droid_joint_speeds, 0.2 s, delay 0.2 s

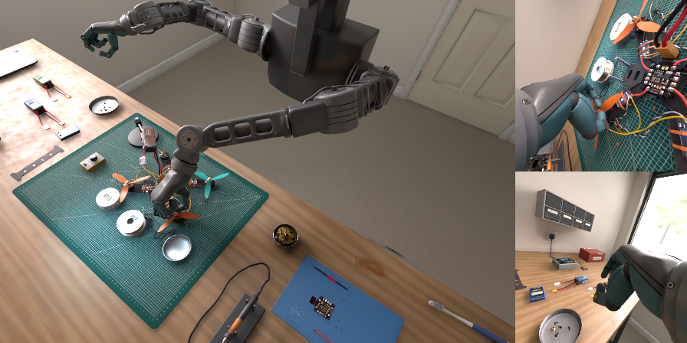R joints 111 105 -92 125 -143 70 -98, 482 -580 1058, 57 -18 -80, 47 -73 49, 5, tips 17 33 107, 18 62 108, 6 43 74, -10 40 66. L joints 109 1 -119 62 -104 57 -138, 714 -6 903, 18 37 -91, -93 37 -4, 1, tips 18 -34 106, 19 -56 108, 6 -44 67, -10 -41 60. Torso joints 193. Base. Camera 916 376 1596, -53 -33 -78, -59 81 5

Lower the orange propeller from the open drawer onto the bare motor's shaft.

[-0.17, -0.42, -0.04, -0.37, 0.28, 0.28, -0.18, 0.95, 0.000, 0.000, 0.000, 0.000, 0.000, 0.000, 0.000, 0.000, 0.000, 0.000, 0.000, 0.000, 0.01, 0.00, 0.01, 0.01, 0.01, 0.01, -0.01, 0.90, 0.000, 0.011, 0.005, -0.005, -0.010, 0.000, 0.000, 0.000, 0.000, 0.000, 0.000, 0.000, 0.000, 0.000, 0.000, 0.00]
